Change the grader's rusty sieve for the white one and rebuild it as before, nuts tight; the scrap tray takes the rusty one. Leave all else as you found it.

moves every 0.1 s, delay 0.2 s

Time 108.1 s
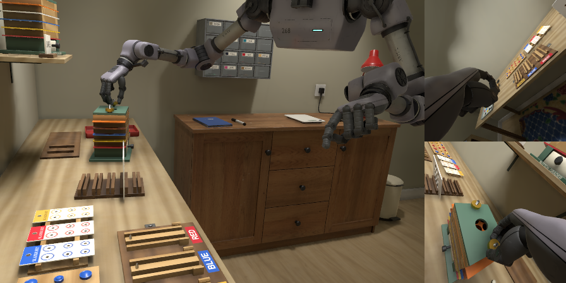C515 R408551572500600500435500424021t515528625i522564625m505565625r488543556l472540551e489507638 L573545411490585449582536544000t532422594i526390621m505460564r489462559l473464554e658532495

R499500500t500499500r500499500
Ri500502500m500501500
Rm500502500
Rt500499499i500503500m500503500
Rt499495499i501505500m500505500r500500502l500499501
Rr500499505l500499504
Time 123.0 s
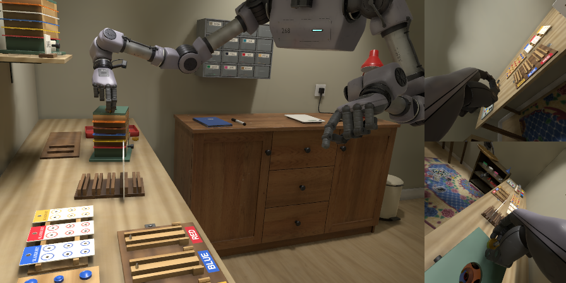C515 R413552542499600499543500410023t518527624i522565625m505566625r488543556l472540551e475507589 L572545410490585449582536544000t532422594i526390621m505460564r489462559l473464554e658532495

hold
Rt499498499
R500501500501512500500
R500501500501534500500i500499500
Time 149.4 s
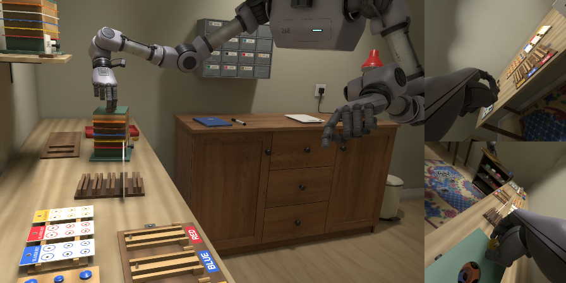C515 R413552542500600500544500410025t517527625i522565625m505567625r488541557l473539552e475507589 L572545411490585449582536544000t532422594i526390621m505460564r489462559l473464554e658532495

R500500500t499498499
R500501500500512500500i500501500
R500501500500534500500
R501501500500550500500r500500501l500500501
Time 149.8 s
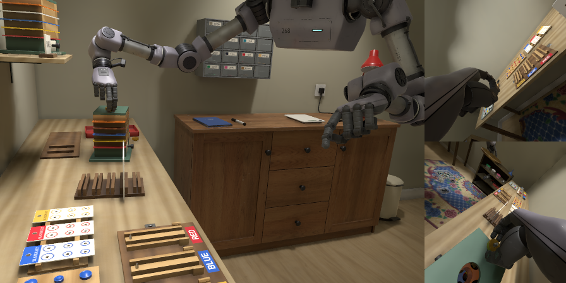C515 R413552541500600500537500407029t516524624i522567625m505569625r488541557l473539552e476509591 L572545410490585449582536544000t532422594i526390621m505460564r489462559l473464554e658532495

R501500499500555500500i500501500r500499505l500499504
R500500498499554500500r500499505
R499500497499555501500i500501500r500499506l500499504
R500500498500554501500t499500501r500500504l500500503
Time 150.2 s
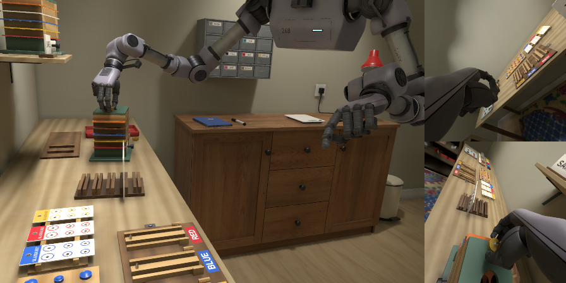C515 R413552541501600500452501413030t516524624i522568625m505569625r489540561l473538556e488521604 L572545411490585449582536544000t532422594i526390621m505460564r489462559l473464554e658532495

R499500498500554501500i500501501r500500503l500500503
R498500499500555501500r500500502
R499500499501556501500
R499500499501556500500r500500501
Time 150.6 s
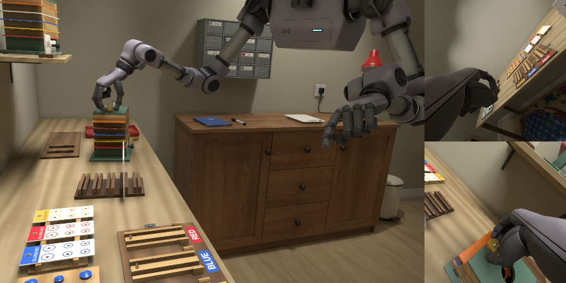C515 R413552541500600499406500466030t515524625i522569626m505569625r489540565l473538559e500530593 L572545411490585449582536544000t532422594i526390621m505460564r489462559l473464554e658532495

R499500499501555500500
R499499500502555500500t500505500i500495500m500497500
R499499500502555500500t500506500i499494500m500495500
R499499500501542500500t500506500m500495500
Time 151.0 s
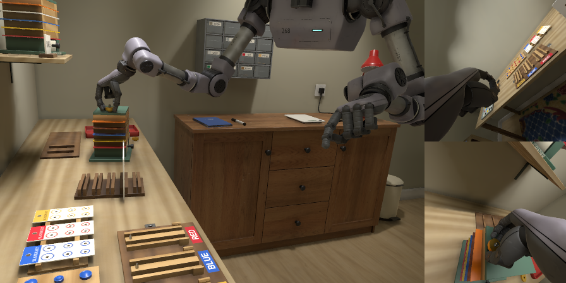C515 R412552541500600499411501547029t515525625i522568626m505569625r489540566l473538559e501527572 L572545411490585449582536544000t532422594i526390621m505460564r489462559l473464554e658532495

R500499500501520500500t500504499i500497499m500499499
Rt502512496i500495498m500495497r500500498l500500499
R501500500501499499500t502519494i499492497m500491496r500500497l500500497
R500500500501487500500t502519494i499491497
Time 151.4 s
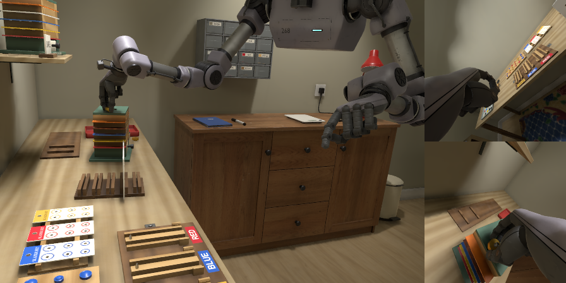C515 R412552541499600499435500576023t515528625i522565626m505567625r489540565l473538559e497521563 L572545411490585449582536544000t532422594i526390621m505460564r489462559l473464554e658532495

R500500500500467500500t501513497i499493498m500493498r500500497
R501499500500452500500r500500497l500500498
R501499501500445500500t500514495m500492497l500500498
R501500501500444500500t500517495i499493498r500500497l500500498
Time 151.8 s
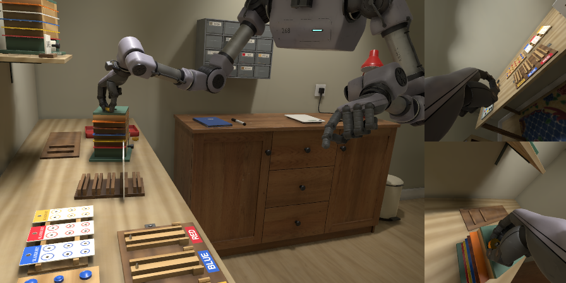C515 R412552540500600500410500543021t516529624i522563625m505566625r489540561l473538556e501527572 L573545410490585449582536544000t532422594i526390621m505460564r489462559l473464554e658532495

R501500501500445500500t500519494i499492498m500491497l500501498
R501499501500445500500r500501497l500501498
R500499502499445500500l500501498
R500499502499445500500l500501498
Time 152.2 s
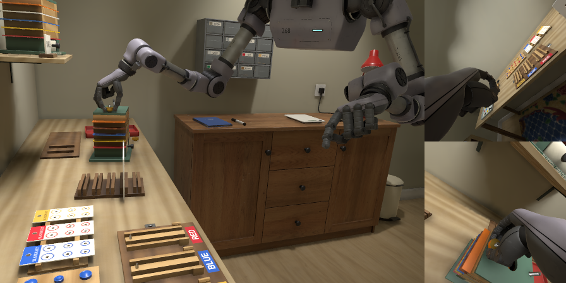C515 R413552540500600501408500462020t516529624i522562625m505566625r489540558l473538553e500530592 L573545411490586449582536544000t532422594i526390621m505460564r489462559l473464554e658532495

R500499502499444500500r500501499
R499499502499444500500
R498499502499445499500
R498499502499445499500t500510498i500496499m500496499
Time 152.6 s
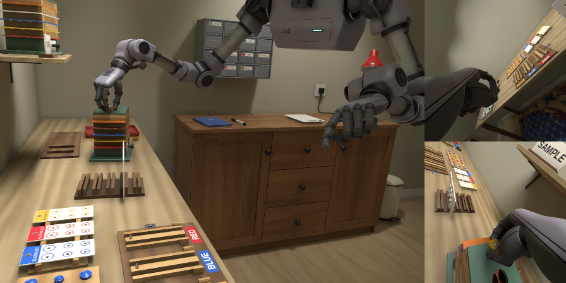C515 R414552541499600501475501403020t516529624i522562625m505566625r488542556l472539551e488521604 L573545411490585449582536544000t532422594i526390621m505460564r489462559l473464554e658532495

R497499501500444500500t499500500i500499500m500499500
R498499500499457500500t499499500i500501500m500501500
R500499499499478499500t499499500
R501499500t499500500m500502500
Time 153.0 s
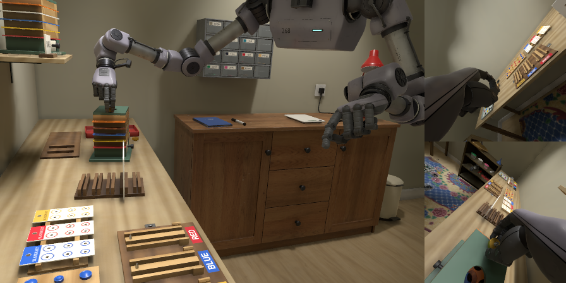C515 R413552542499600499542500409024t517527625i522565626m505566625r488542556l472539551e476508591 L572545410490585449582536544000t532422594i526390621m505460564r489462559l473464554e658532495

Ri500500499m500502500
Rt499498499i500503499m500503500
Rm500501500
R500500500500504500500t499498499i500502500
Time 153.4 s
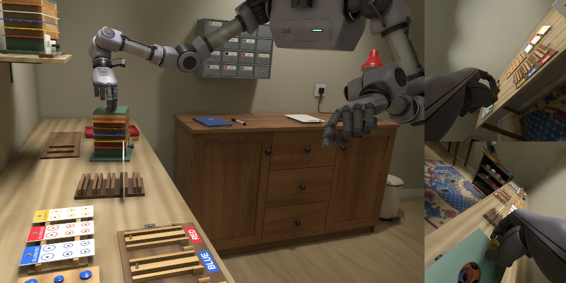C515 R413551542500600500544500410027t516525624i522566625m505569625r488542556l472539551e475507589 L572545411490585449582536544000t532422594i526390621m505460564r489462559l473464554e658532495

R499501500501523500500t500499500
R500501499501543500500r500499501l500500501
R501501499500554500500i500502500r500499505l500499504
R501500499499556501500t499500500r500499505
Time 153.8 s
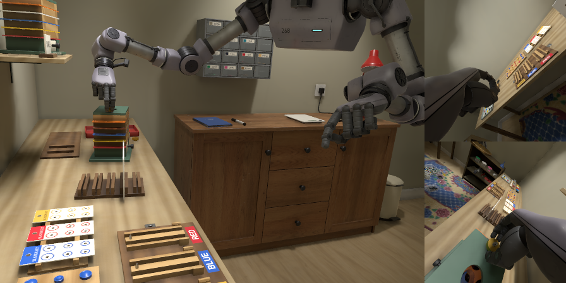C515 R413552542500600501503501400029t516524624i522567625m505569625r488541557l472539552e480513597 L572545411490586449582536544000t532422594i526390621m505460564r489462559l473464554e658532495

R500499498499556501500m500501500r500499506l500499505
R500500498499556501500r500499505l500499504
R499500498499555501500l500499504
R499500498500555501500r500500502
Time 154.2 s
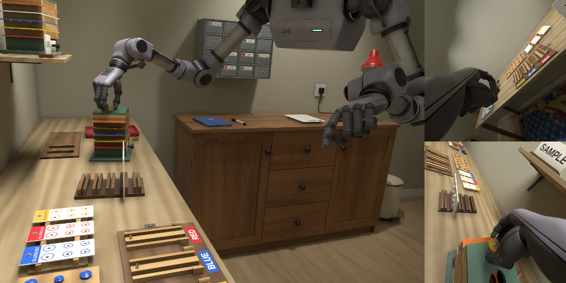C515 R413552541500600500427500431030t515524624i522569625m505569625r489540564l473538558e493525603 L572545411490585449582536544000t532422594i526390621m505460564r489462559l473464554e658532495

R499500499500555501500
R499500499501555500500
R499500500501556500500r500500501
R498499499501556501500t500501500m500499500
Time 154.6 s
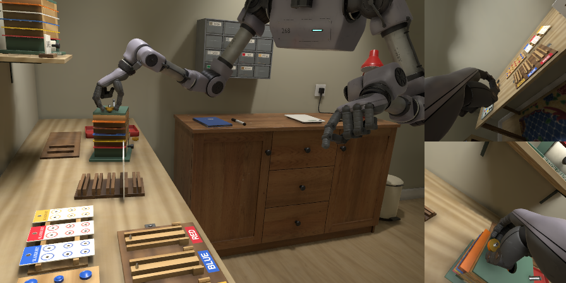C515 R413552541501600499400501507031t515524624i522569625m505569625r489540565l473537559e502530584 L573545411490585449582536544000t532422594i526390621m505460564r489462559l473464554e658532495

R499500500501555500500t500504500i500497500m500495500
R499499500501552500500
R499498500502531500500t500504500m500495500
Rt500499501i500497501m500501500
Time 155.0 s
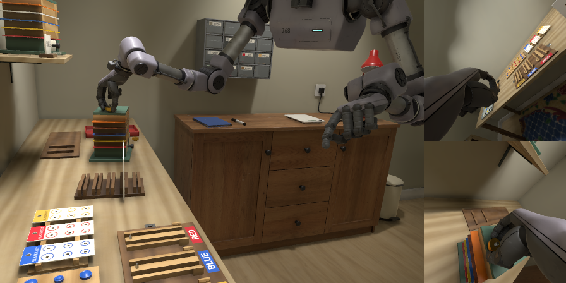C515 R412552541500600498428501569026t515526624i522567625m505567626r489540566l473537559e498523566 L572545410490585449582536544000t532422594i526390621m505460564r489462559l473464554e658532495

Rt500499500m500500499
R501500500500496500500i500497500
R501501499500477500500t501509498i500498499m500494498r500500499
R501501500500458500500t501515497i500495498m500491498r500500497l500500497
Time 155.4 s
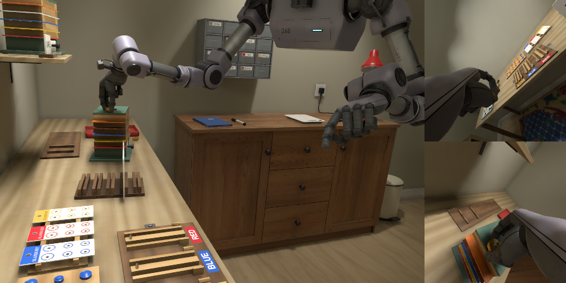C515 R412551541500600499433500574027t515525624i522565626m505568625r489540566l473537559e498521564 L572545411490585449582536544000t532422594i526390621m505460564r489462559l473464554e658532495

R502501500500449500500t501517496i500495498m500490497
R501500500500446500500t500516495i500494498m500491497r500500497
R501500501500444500500t500518494i499493498m500490496r500500497l500500498
R501500501500445500500r500500497l500500498
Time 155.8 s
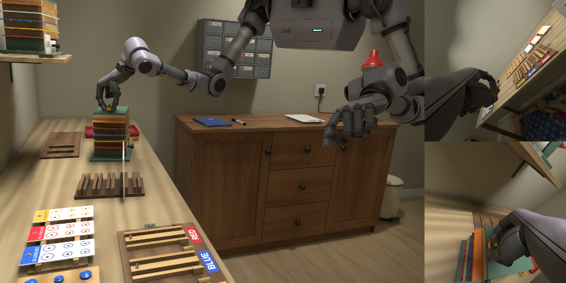C515 R413552540500600500401500513020t516529624i522563624m505566625r489540563l473537557e502530579 L573545410490586449582536544000t532422594i526390621m505460564r489462559l473464554e658532495

R500500501499445500500r500500497l500500498
R500500502499445500500r500501497l500500498
R500499502499444500500
R500499502499444500500t499518494i500495498r500501498l500501498
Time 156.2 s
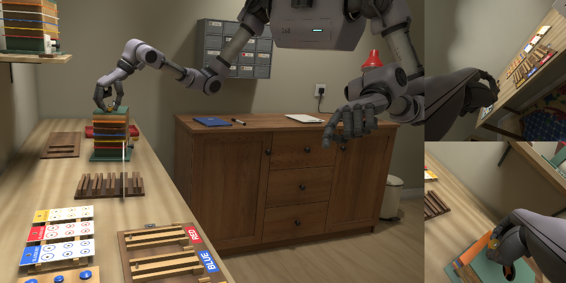C515 R413552541500600501423500436020t517529624i522563624m505565625r489540559l473537554e496527599 L573545411490586449582536544000t532422594i526390621m505460564r489462559l473464554e658532495

R499499502499446499500
R498499501499446499500t499513496i500496499m500493498
R498499501499444499500t500504499i500498500m500497499l500499501
R498499501499448500500t500499500i500500501m500501500r500500501
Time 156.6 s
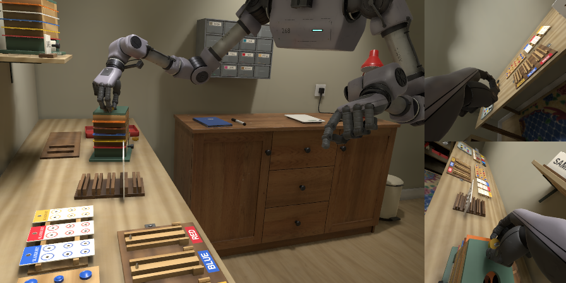C515 R414552541500600501495501400020t517529624i522563624m505565625r488541557l473538552e483516601 L573545411490585449582536544000t532422594i526390621m505460564r489462559l473464554e658532495

R499499500499468500500
R500499499500488499500t499499500i500500499m500501500
Ri500500499m500502500
Rt499499500i500502499m500502500
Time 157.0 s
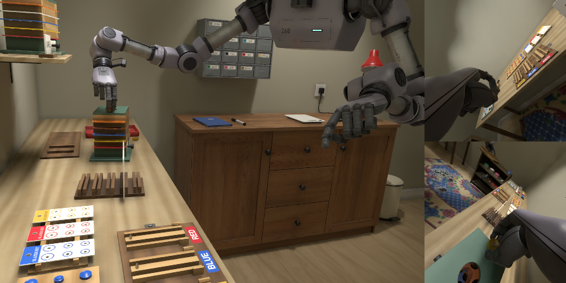C515 R413551542500600499544500410024t517527624i522565625m505566625r488541558l473537553e475507589 L572545411490585449582536544000t532422594i526390621m505460564r489462559l473464554e658532495

R500500500500504500500
R499500500501523500500
R500500500501543500500
R502501499500553500500
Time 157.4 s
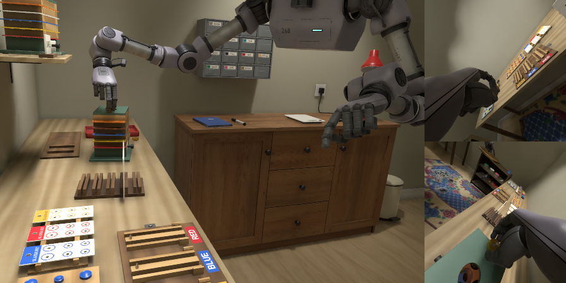C515 R413551541500600500531500405027t517526624i522566624m505568625r488541558l473537553e477510592 L572545410490585449582536544000t532422594i526390621m505460564r489462559l473464554e658532495

R501501498499555501500
R499500498499555501500i500499500
R500500498499556501500
R500500498499556501500
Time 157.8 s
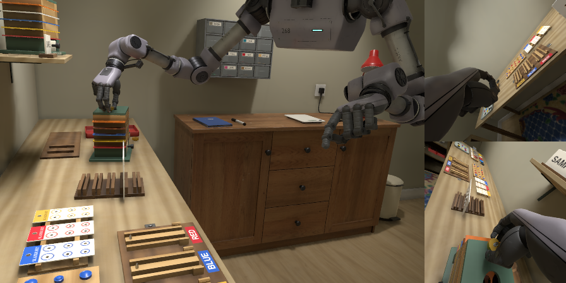C515 R413551541500600501453501412027t517526624i522567624m505568625r488541558l473537553e489522604 L572545411490586449582536544000t532422594i526390621m505460564r489462559l473464554e658532495

R499500499500555500500
R498500499501555500500
R498500499501555501500i500501501r500499502l500500502
R499500499501555501500t499499500i500502501r500499504l500500503
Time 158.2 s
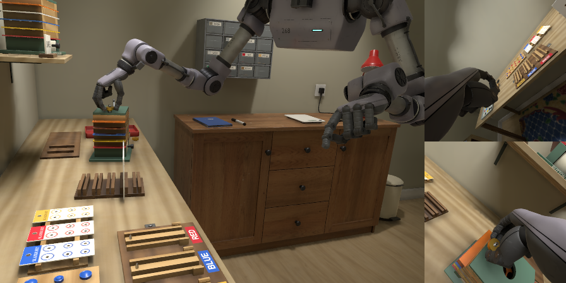C515 R413551541501600499403500476027t516526624i522566624m505568625r488541558l473537553e500530590 L572545411490585449582536544000t532422594i526390621m505460564r489462559l473464554e658532495

R499499500501556500500t499500500m500499500r500499507l500500506
R499499500501556500500t499500500i500497500m500496500
R499499500502551500500i500496500
R500500500502531499500i500496500m500496500
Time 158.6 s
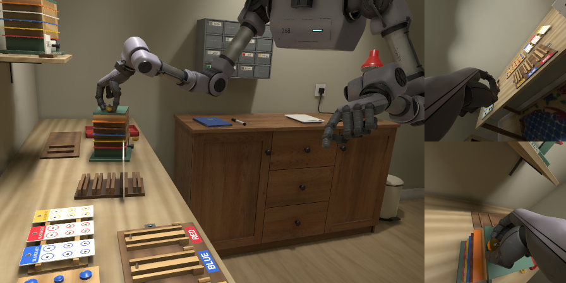C515 R412551541499600498417501555027t516525624i522567625m505567625r489540565l473537559e500526569 L572545410490585449582536544000t532422594i526390621m505460564r489462559l473464554e658532495

Rt500504499i500500499m500499499
Rt500510498i500498499m500496498r500500498l500500498
R501500500501496500500t501515496i500495498m500493497r500500497
R501500499500478500500i499494498l500500497
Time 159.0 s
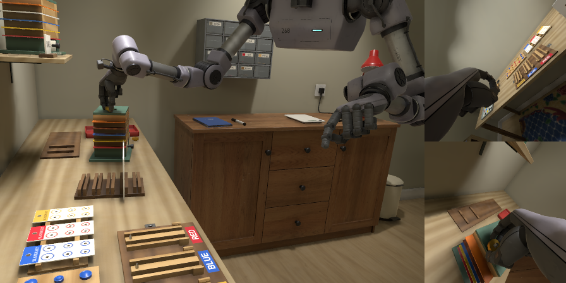C515 R412551541500600499435500576025t515527624i522565625m505567625r489540565l473537559e497521563 L572545411490585449582536544000t532422594i526390621m505460564r489462559l473464554e658532495

R501500500500460500500t501513497i499493498m500492497r500500497
R501499501500451500500m500491497r500500497l500500498
R501499500500448500500t499512497l500500498
R501499501500446500500r500500497l500500498
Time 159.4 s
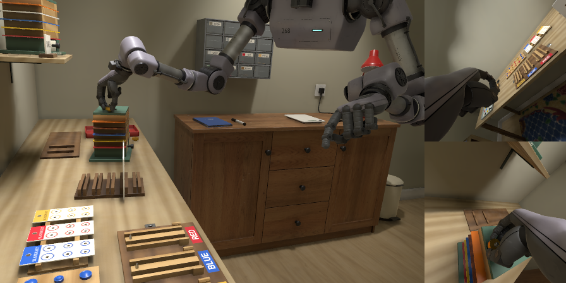C515 R413551540500600500403500526020t517529624i522563624m505566625r489540561l473537556e502528573 L572545410490585449582536544000t532422594i526390621m505460564r489462559l473464554e658532495

R501498501500447500500
R501498502499446500500i500496499r500501497l500501498
R500498502499448500500
R500498502499446500500
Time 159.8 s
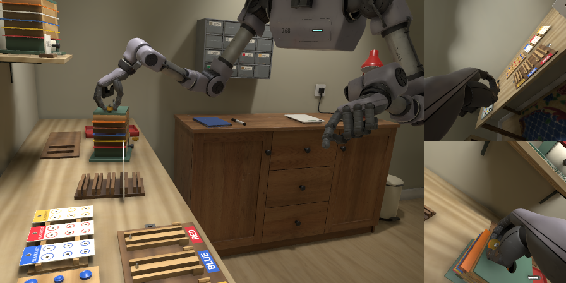C515 R413551541500600500414500449020t517529624i522563624m505566625r488541558l473538554e499530593 L573545410490586449582536544000t532422594i526390621m505460564r489462559l473464554e658532495

R499498502499447500500t498512496r500501499l500501498
R499497502499448500500
R499497502499446499500
R498497501499447499500r500501499l500501499
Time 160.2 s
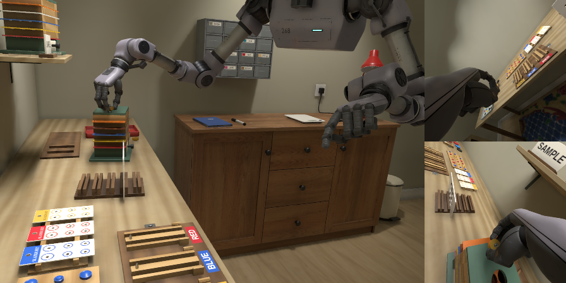C515 R414551541499600501466501406021t516529624i522562624m505566625r488542556l473539552e488521605 L573545411490585449582536544000t532422594i526390621m505460564r489462559l473464554e658532495

R497497501499450500500
R498497500499469500500
R498497499500489500500
R499498499500498500500
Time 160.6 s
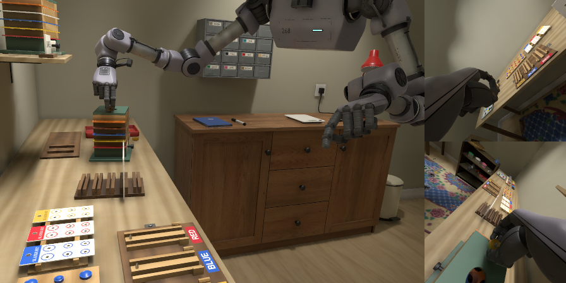C515 R414551542500600500532500405021t516529623i522562624m505566625r488543556l472540551e477510594 L572545411490585449582536544000t532422594i526390621m505460564r489462559l473464554e658532495

hold
hold
R498484499
R498470500500501500500
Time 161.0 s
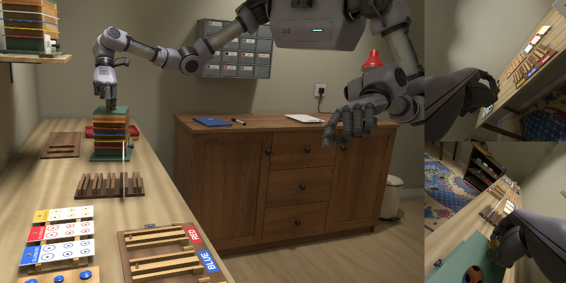C515 R414551542500600500533500405021t516529623i522562624m505566625r488543556l472540551e477510593 L573545411490585449582536544000t532422594i526390621m505460564r489462559l473464554e658532495

R500467502500505500500
R503474506500510500500
R506488510500515499500t499511498i500498500m500493497l500501500
R507499512500518499500t499512497m500492497
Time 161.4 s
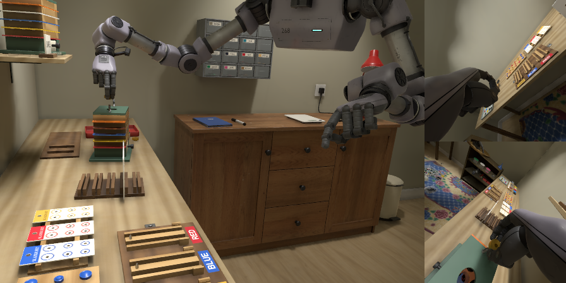C515 R414539543499600500525500403021t515529623i522562624m505566625r488543556l472540551e476509599 L572545410490585449582536544000t532422594i526390621m505460564r489462559l473464554e658532495

R508504512500520500500
R508505512499519500500t500514497i500495499m500489497
R507505512499519500500
R507505512500519500500
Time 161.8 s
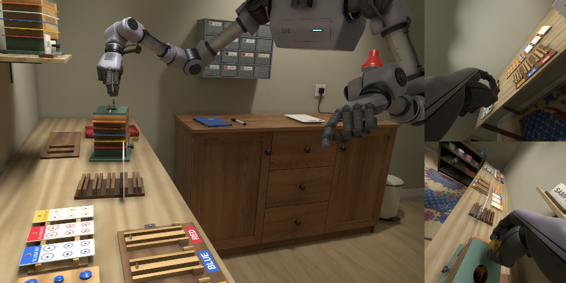C515 R418539548499600500497500400021t514529624i522562625m505567625r488543556l472541551e481512614 L572545411490586449582536544000t532422594i526390621m505460564r489462559l473464554e658532495

R507505511500519500500
R507505512500520500500
R507505512500519500500
R507505512500519500500t502514496m500489496
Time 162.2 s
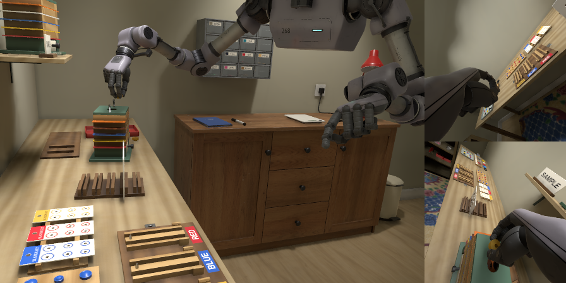C515 R421542554499600500465500406020t514529624i522562625m505567626r488543556l472541551e487512627 L572545411490586449582536544000t532422594i526390621m505460564r489462559l473464554e658532495

R507505512499519500500
R507505512499519500500
R507505512500519500500
R508505511500519500500
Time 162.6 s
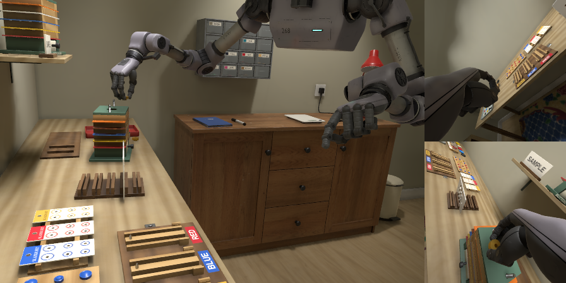C515 R424544558499600499443499418020t515529624i522562625m505566626r488543556l472541551e492511637 L572545411490586449582536544000t532422594i526390621m505460564r489462559l473464554e658532495

R507505511500519500500
R507505512500520500500
R507505512500519500500
R508505512500519499500
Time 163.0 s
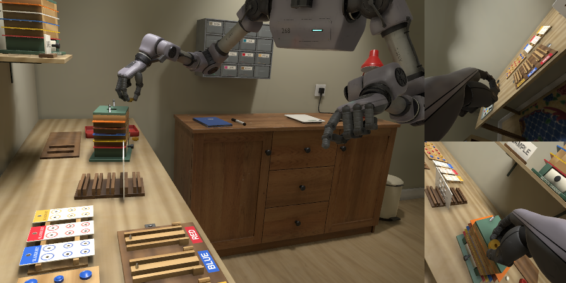C515 R428546564499600499419499441020t515529624i522562625m505566626r488543556l472541551e498512642 L572545411490585449582536544000t532422594i526390621m505460564r489462559l473464554e658532495

R507505512500519499500
R507505512501519500500
R508505512501519500500
R507505511500519500500
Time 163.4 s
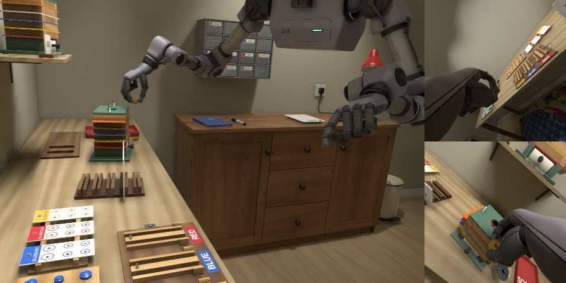C515 R431548568500600500407500464020t515529624i522562625m505566626r488543556l472541551e503516642 L572545411490585449582536544000t532422594i526390621m505460564r489462559l473464554e658532495

R507505512500519500500
R507505512500519500500
R507505512501519500500
R507505511501519500500
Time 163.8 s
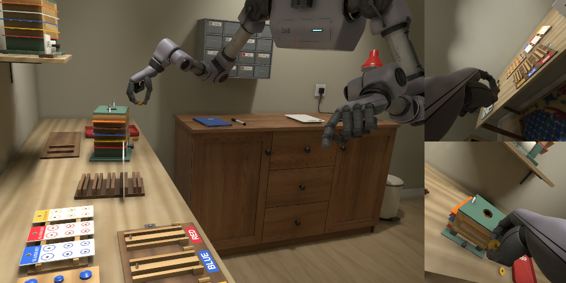C515 R434550574499600499400499496020t515529624i522562625m505566626r488543556l472541551e509522639 L572545411490585449582536544000t532422594i526390621m505460564r489462559l473464554e658532495

R508505511500519500500
R507505512500519500500
R506507512501519500500
R505510511500519499500
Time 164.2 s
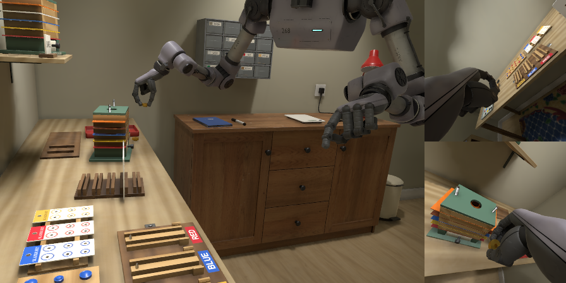C515 R437552579499600499402499521020t515529624i522562625m505566626r488543556l472541551e514528633 L572545411490585449582536544000t532422594i526390621m505460564r489462559l473464554e658532495

R503517510500519499500
R499525509501519500500
R495537506501518500500i500497499m500489495
R491547503500516500500
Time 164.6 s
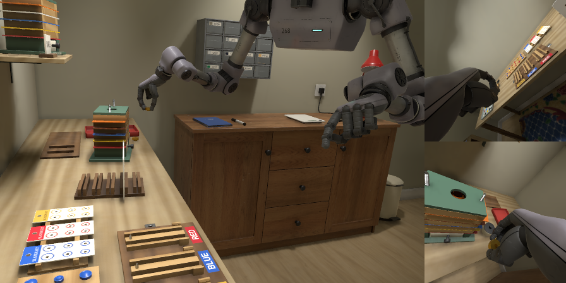C515 R439560583500600499412500548020t515529624i522562625m505566626r488543556l472541551e519533626 L572545411490585449582536544000t532422594i526390621m505460564r489462559l473464554e658532495

R488553502500515500500t501513496i500498499m500490495
R487552501500513501500t501515495i500497499
R489551500500509501500m500490496
R493544500500505500500t501514496
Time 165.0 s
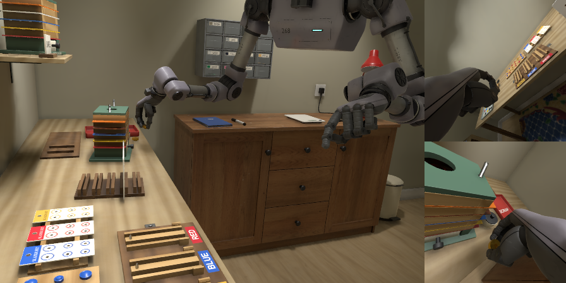C515 R434582584500600499426500567020t515529624i522562625m505566625r488543555l472541551e521537614 L572545411490585449582536544000t532422594i526390621m505460564r489462559l473464554e658532495

R497532501500503500500
R499518500t500510497i500497499m500492497
R500507500t500504499i500499500m500497499
Rt499500500i500501500m500501500
